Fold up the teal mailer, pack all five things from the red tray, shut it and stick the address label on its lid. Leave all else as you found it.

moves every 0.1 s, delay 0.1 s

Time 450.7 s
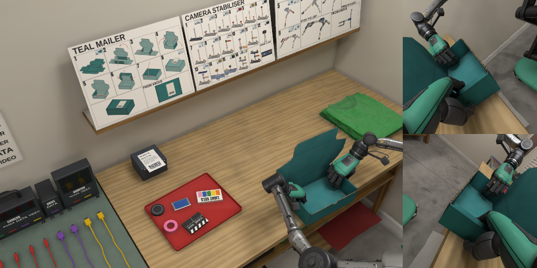C542 R637788500499600499412498452009t516541623i521565626m504566626r487566621l472565609e730732477 L582786468501600501412501452012t516451620i521425625m504424624r488425621l473426609e577734378

Rr500499500 Lt501492497i500518496m500509498l501502500
L493504497
Lt501493497m500509498
Lt503485491i499514497m500506499r500502500l499501500
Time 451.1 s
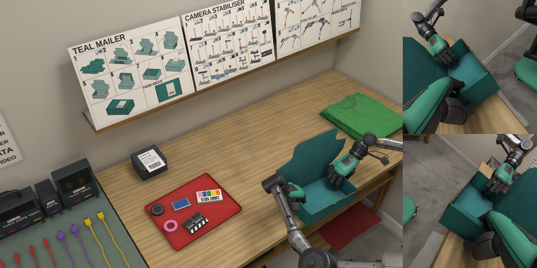C542 R637788500499600499412499452009t516541623i521565626m504566626r487566622l472565609e730732477 L581787467500600501412500452006t516449619i521428624m504427624r488427620l473427609e577734378

Lt502486492r500502500l499501500
Lm500507499
Lt502488493i500516496r500503500l500502500
hold
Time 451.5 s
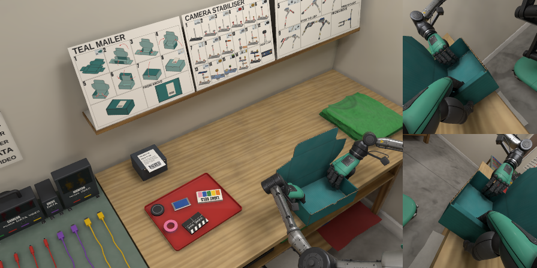C542 R637788500499600499412499452009t516541623i521565626m504566626r487566622l472565609e730732477 L581787467500600501412500452004t516447618i521428625m504427624r487427621l473427609e577734378

Lr500504500
hold
Lt502488494
Lr500505499
hold
hold
Ll501502500
Lm501508498
hold
Lt502489493
Ll500501500
Lm500508498
hold
hold
Lt501489494
hold
hold
hold
hold
hold
Lr501505499
hold
hold
hold
hold
hold
hold
Lt501490495
hold
hold
Li499516496
hold
hold
hold
hold
hold
hold
hold
Lm500509497
hold
hold
Lm500508498
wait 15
Lt501491495
hold
hold
hold
hold
hold
hold
hold
hold
hold
hold
hold
hold
Lt501491496
hold
hold
Lm501509497
hold
hold
hold
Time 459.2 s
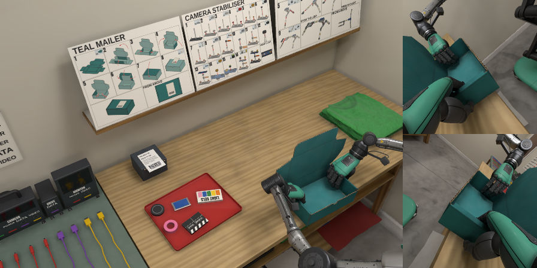C542 R637788500499600499412499452009t516541623i521565626m504566626r487566622l472565609e730732477 L581787467500600501412500452004t516447619i521428625m504428624r488428621l473427609e577734378

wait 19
Lt501495497i499513497m500507498
Re502496503 Lt500501500i500510498m500506498r500504499
Re502492505 Lt500504502i500507499m500504499r500503499
Re502490506 Lt500506503i500505500m500503500r500502499l501500500
R503505502t500496500i500497499m500499499r500501500l500501500 L495503498t500506503i500504500m500502500r500501500l500499500
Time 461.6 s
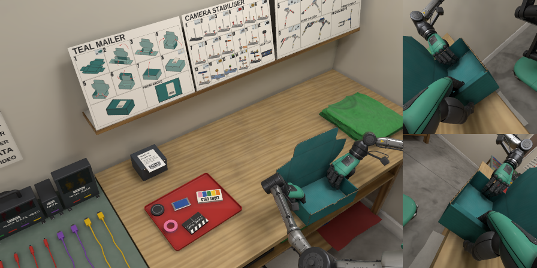C542 R637788500499600499412499452009t516541623i521565626m504566626r487566622l472565609e730731478 L581787467500600500412500452007t516450620i521428625m504428624r488428621l473427609e577734378

R501505501t499486501i500504500m500505500r500505500l499505500 L496505499t500502501i499504500m500501501r500500501l499500500
R500504501t499478501i500510500m500509500r500509500l500510500 L498507499t500501500i499504499m500501500r500500501l499499500
R499504500t499479501i500512500m500509500r500510500l500512500 L499507500t500501500i500503500
R497504499i500511500m500510500 L499505501i500503500m500502500r500501500l499500500
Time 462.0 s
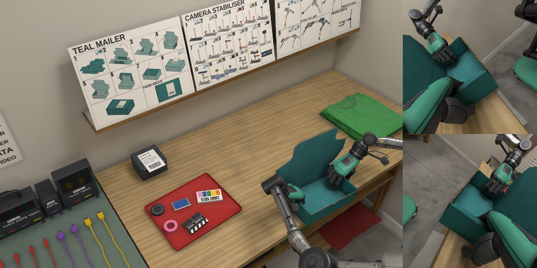C542 R637788500499600500412499453029t515526624i521569625m504571625r487573622l472572609e730729479 L581788467500600500412500452011t516454622i521428625m504427625r488427622l473426609e577734378

R496502499t500494500i500510500m500508500l500505500 L500504501i500502500r500501500
R497484499i500509501m500507501 L501504501t500501500
R498462499m500505501 Lr500501500
R500447499500501500500i500499500m500500501 Ll501501500
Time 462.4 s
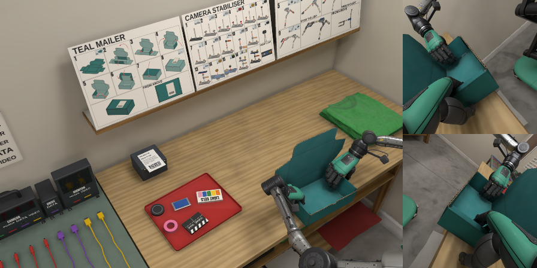C542 R636784500499600500412499453049t515517624i521581625m504580625r487578622l472579610e730728479 L581789467500600500412500452011t516455622i521430625m504429625r488428622l472427609e577734379

R503447495499502502500i500496500m500497500 Lr500501500
R508458481497508507500m500495499 L499503500
R513472466494514514500i500497500 Lr500501500
R511481459492515518500
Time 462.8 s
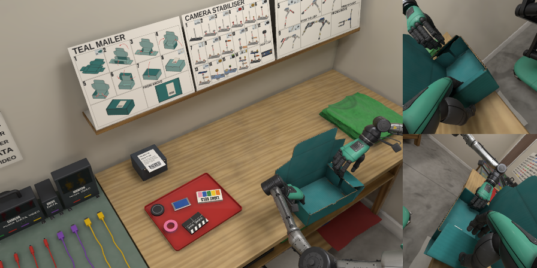C542 R638763494492600498409492460046t515516624i521578625m504578625r487578622l472579610e738722481 L581789467500600500412500452011t516455622i521430625m504429625r488429622l473427609e577734379

R502485459493512520500 Lr500501500
R484485464494506522500
R467483471496500524500 Lr500501500
R458480477497498525500
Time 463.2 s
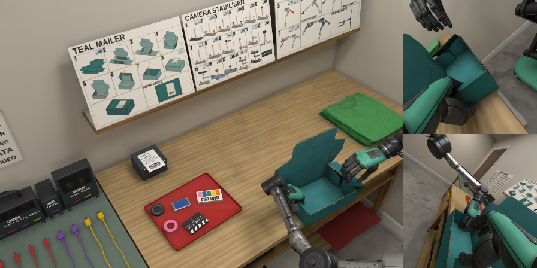C542 R634756478461592492412461475045t515516624i521577625m504577625r487578622l472579610e755723474 L581789467500600500413500452011t516455622i521430625m504429625r488430622l473428609e577734379

R458478480498499526500
R459474483498503526500 Lr500501500
R460471486497506527500
R463470491497510526500
